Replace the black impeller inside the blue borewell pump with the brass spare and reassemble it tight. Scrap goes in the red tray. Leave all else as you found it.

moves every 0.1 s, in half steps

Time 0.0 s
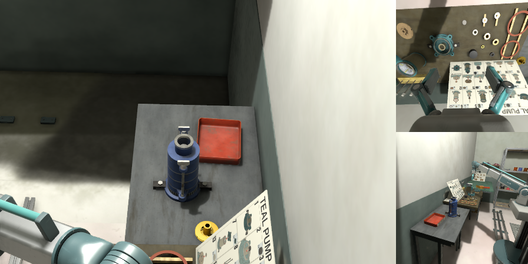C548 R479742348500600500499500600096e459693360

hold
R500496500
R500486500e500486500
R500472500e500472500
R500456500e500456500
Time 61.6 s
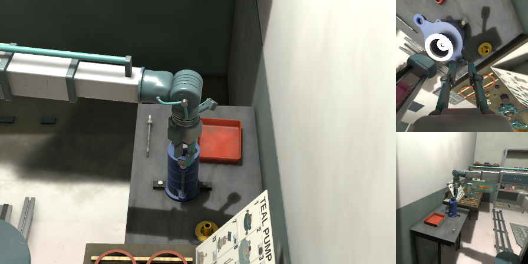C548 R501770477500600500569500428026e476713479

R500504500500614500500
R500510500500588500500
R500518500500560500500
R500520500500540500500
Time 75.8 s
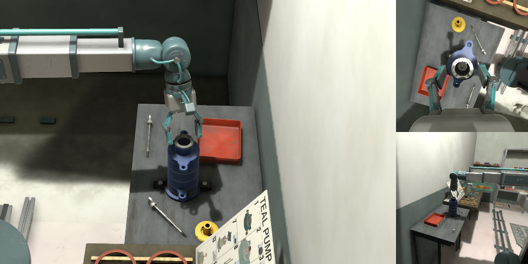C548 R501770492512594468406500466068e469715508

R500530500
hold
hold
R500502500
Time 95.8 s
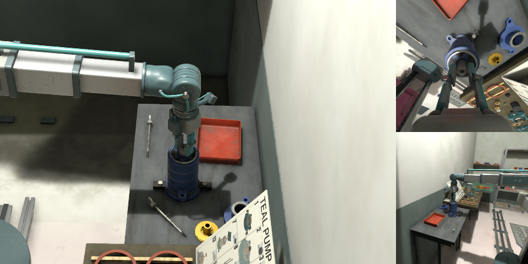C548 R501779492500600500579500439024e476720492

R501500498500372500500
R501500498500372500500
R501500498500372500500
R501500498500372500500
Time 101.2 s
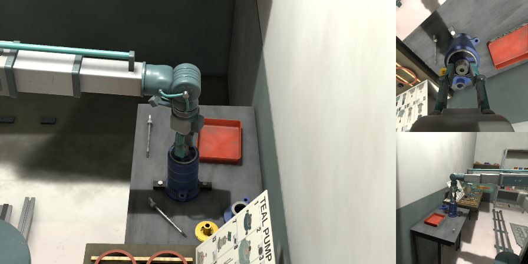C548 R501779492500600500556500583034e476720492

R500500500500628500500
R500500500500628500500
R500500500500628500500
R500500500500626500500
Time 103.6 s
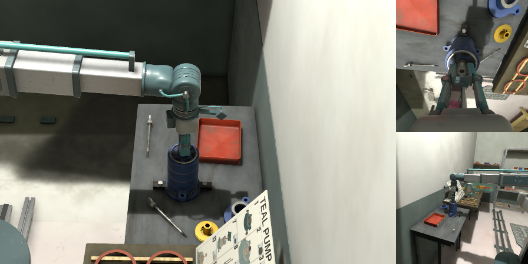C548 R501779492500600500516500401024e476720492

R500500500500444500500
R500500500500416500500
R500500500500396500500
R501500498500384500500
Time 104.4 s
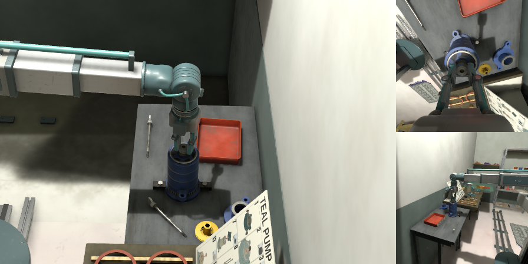C548 R501778492500600500595500468023e476720492

R501498498500378500500
R501496498500378500500
R501496498500378500500
R502496497500380500500
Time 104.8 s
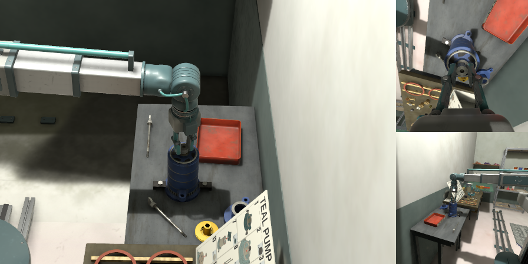C548 R500778492500600500591500541023e476720492

R502494497500380500500
R504494498500380500500
R503492499500382500500
R503492499500394500500
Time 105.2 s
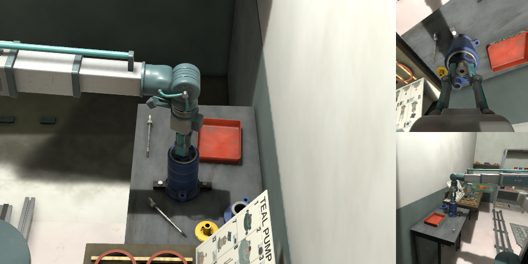C548 R500778492500600500532500595023e476720492

R503492499500412500500
R503492499500442500500
hold
hold
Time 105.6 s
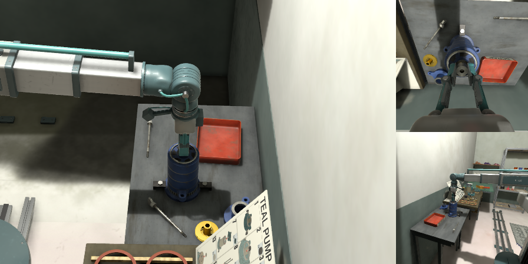C548 R500778492500600500491500600023e476720492

hold
hold
R503492499499472497500
R503492499501442498500
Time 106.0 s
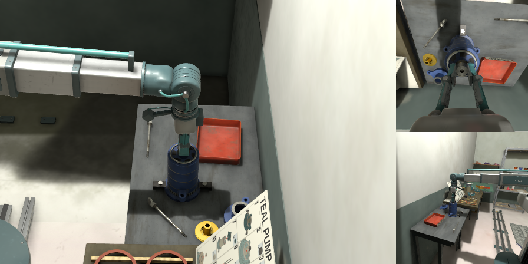C548 R500778492500600500487500599023e476720492

R503492499500408500500
R503492499500388500500
R503492499501376498500
R503490499501372498500
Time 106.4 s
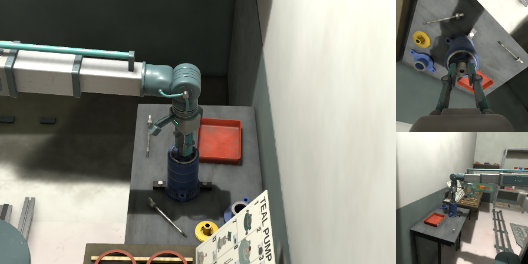C548 R500778492499600500438500579023e476720492

R502490501501370498500
R502490501501370498500
R502490501501370498500
R502490501501370498500
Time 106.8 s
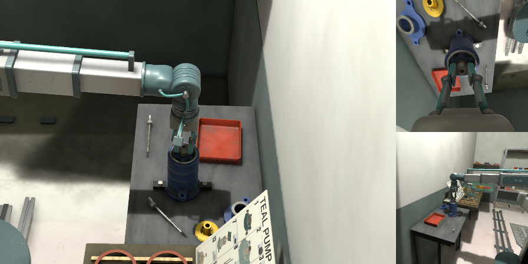C548 R501778492500600500400500502023e476720492

R502490501500370500500
R502490501500370500500
R502490501500370500500
R500490500502372501500
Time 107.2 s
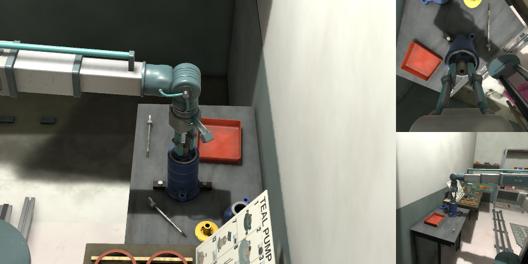C548 R501778492500600500429500430023e476720492

R500490500502386501500
R500490500500406500500
R500490500500440500500
hold
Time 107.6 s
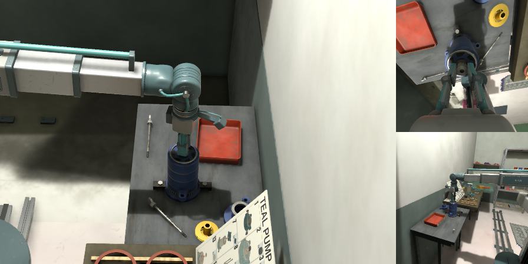C548 R501778492500600500481500402023e476720492

hold
R500492500500498500500
hold
hold
R500496500500500500511
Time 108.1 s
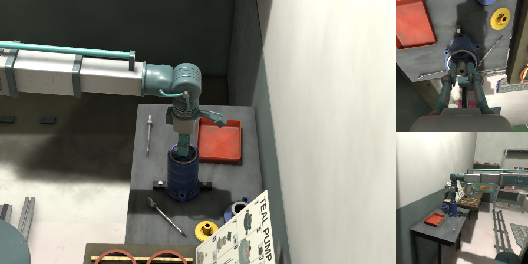C548 R501778492500600500485500401023e476720492

R500498500500506500500
R500500500500528500500
R500500500500558500500
R500502500500590500500
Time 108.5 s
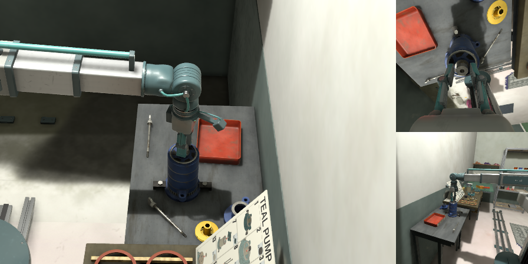C548 R501778492500600500464500407035e476719492

R498502499500610500500
R498500499500622500500
R500500500500626500500
R500500500500628500500
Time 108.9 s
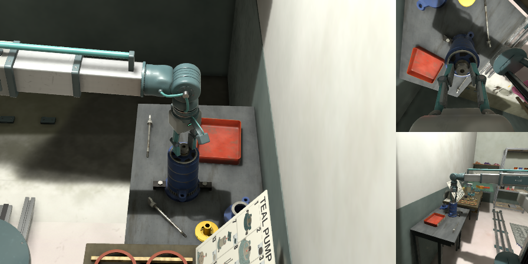C548 R501778492500600500415500447035e476720492

R500500500500628500500
R499500502500628500500
R500500500500626500500
R500500500500626500500
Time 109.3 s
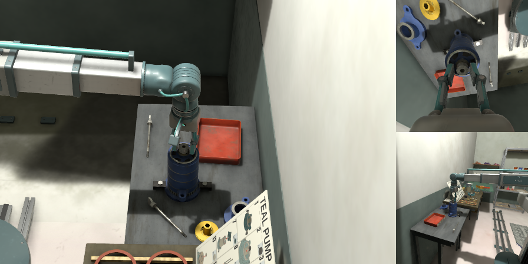C548 R501778492500600500405500531035e476720492

R500500500500628500500
R500500500500628500500
R500500500500628500500
R500500500500626500500
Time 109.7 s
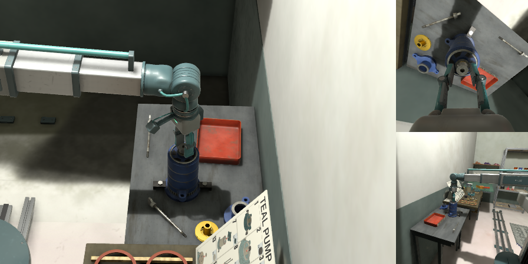C548 R501778492500600500455500589035e476720492

R500500500500626500500
R500500500500628500500
R500500500500628500500
R500500500500628500500
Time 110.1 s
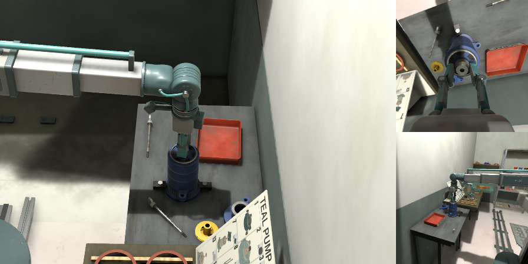C548 R501778492500600499530500595035e476720492

R500500500500628500500
R500500500500628500500
R500500500500626500500
R500500500500626500500
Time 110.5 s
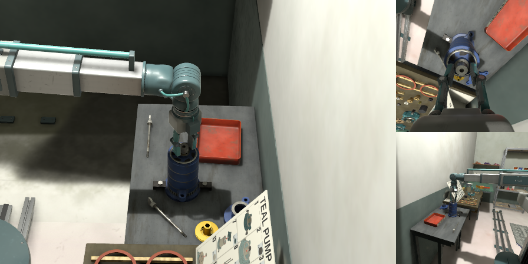C548 R501778492500600499588501547035e476720492

R500500500500628500500
R500500500501628498500
R500500500501628498500
R500498500500626500500
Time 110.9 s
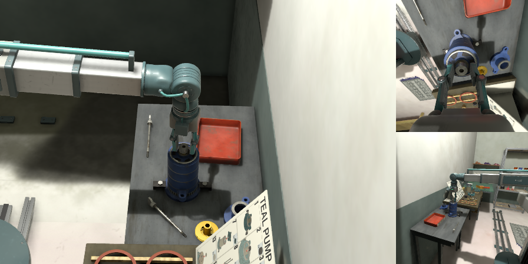C548 R501778492500600500598500480035e476720492

R500498500500628500500
R500500500500628500500
R500500500500624500500
R500500500500612500500
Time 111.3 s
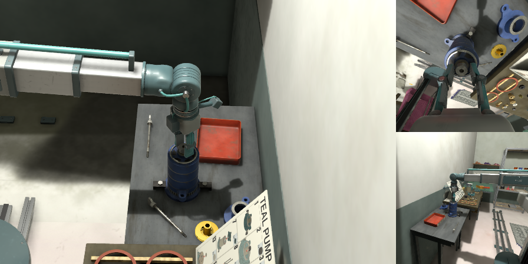C548 R501778492500600500548500413035e476720492

R500500500500594500500
R500500500500560500500
hold
hold
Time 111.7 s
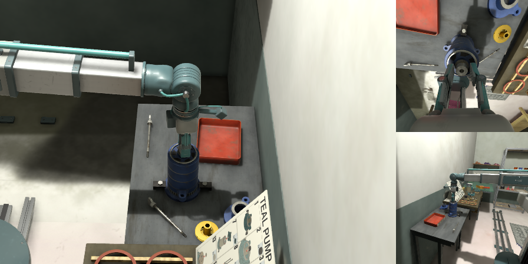C548 R501778492500600500516500401035e476720492

R500500500500500500465
R500500500500500500500
hold
hold
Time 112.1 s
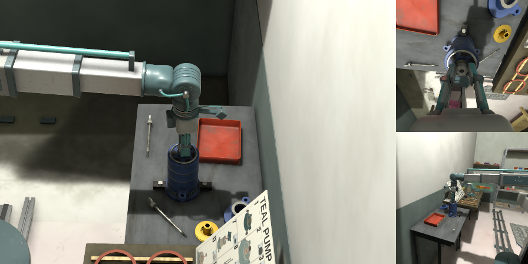C548 R501778492500600500516500401025e476720492

hold
hold
hold
hold
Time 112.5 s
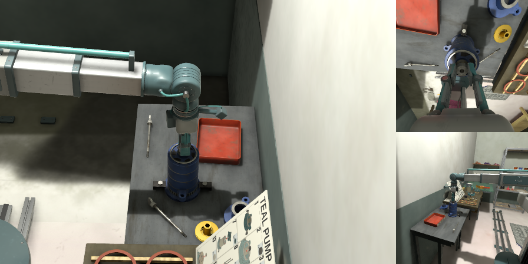C548 R501778492500600500516500401024e476720492

R500500500500494500500
R500500500500470500500
R500500500500440500500
R500500500500408500500
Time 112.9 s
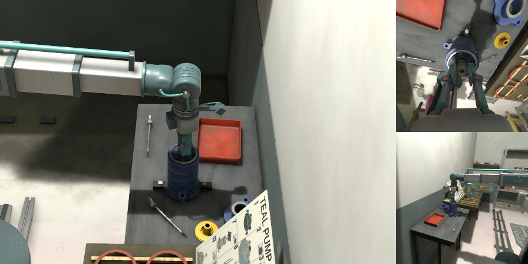C548 R501778492500600500538500407024e476720492

R500500500500386500500
R501500498500372500500
R501500498500368500500
R500500500500368500500
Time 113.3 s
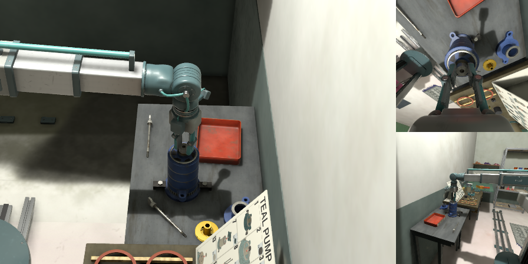C548 R501778492500600500591500459024e476720492

R501498498500368500500
R501498498500368500500
R501496498500366500500
R501496498501366498500
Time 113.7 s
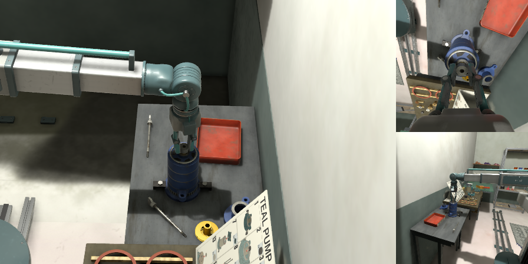C548 R501778492499600500596501529024e476719492

R501496498501368498500
R501498498501368498500
R501498498498370499500
R501496498498382499500
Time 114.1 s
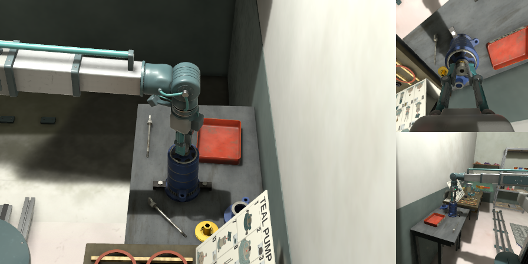C548 R500777492500600500537500593024e476719492

R503496499498402499500
R503498499500438500500
hold
hold
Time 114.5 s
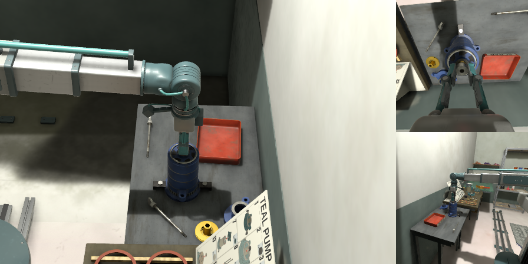C548 R500777492500600500501500600024e476719492

hold
hold
R503494499
R503488499
R503484499
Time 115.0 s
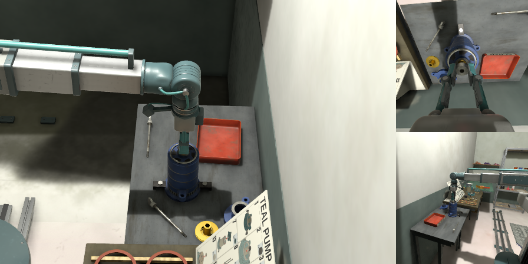C548 R501776492500600500501500600024e476718492

R500484500
hold
R499494502
hold
hold
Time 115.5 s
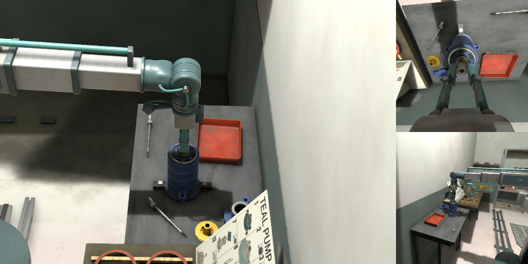C548 R501774492500600500502500600024e476716492

hold
R506500499500492500500
R514500497500482500500
R528500494500464500500
R542498494500446500500
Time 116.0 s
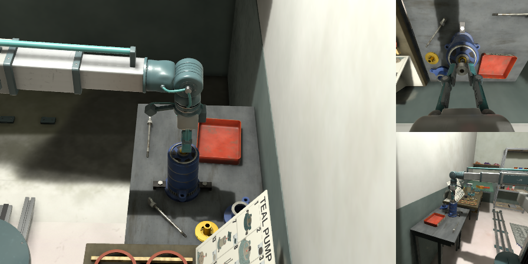C548 R503774492500600500492500600024e478716492

R559498490500426500500
R569500489500412500500
R571506486500402500500
R567512484500396500500
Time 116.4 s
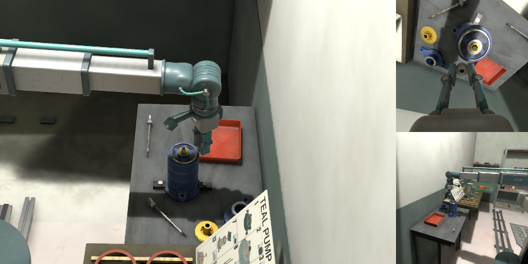C548 R514774490500600500445500583024e489716490

R555526481500394500500
R542540479499394497500
R526558478499394497500
R512572477501394498500
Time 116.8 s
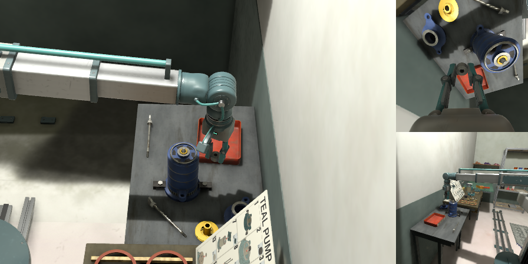C548 R522781486500600500406500533024e497722487

R504580474500394500500
R503582473500394500500
R503584473498394499500
R503584473498394499500
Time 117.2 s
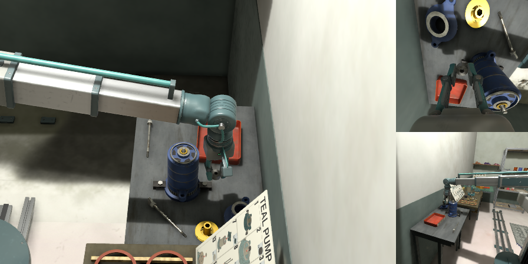C548 R523795482500600500405500469024e498735483

R502584475500394500500
R501582477500398500500
R501574479500408500500
R500564481500422500500
